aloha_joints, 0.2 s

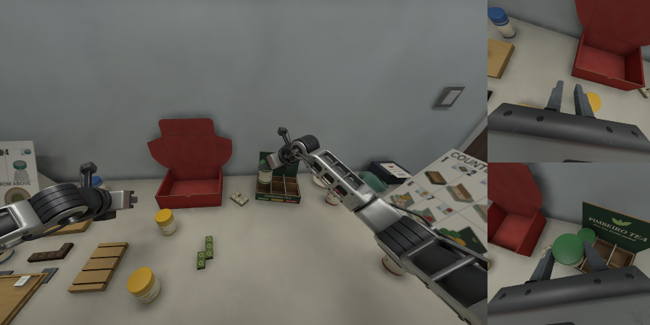R joints 47 28 -35 82 -136 65 3, 641 -173 985, 64 30 -71, 43 -90 0, 55. L joints 49 67 -61 115 -143 59 56, 522 301 975, 70 1 -71, 1 -100 0, 22. Torso joints 467. Base. Camera 128 -11 1359, 82 -11 -56, -13 -99 0
[0.861, 1.162, -1.072, 2.005, -2.504, 1.022, 0.977, 0.20, 0.822, 0.486, -0.610, 1.438, -2.372, 1.133, 0.045, 0.50, 0.467, 0.000, 0.000, 0.000]

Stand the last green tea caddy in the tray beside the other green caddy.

[0.861, 1.163, -1.072, 2.006, -2.504, 1.021, 0.977, 0.20, 0.815, 0.466, -0.621, 1.359, -2.378, 1.063, 0.006, 0.45, 0.467, 0.000, 0.000, 0.000]
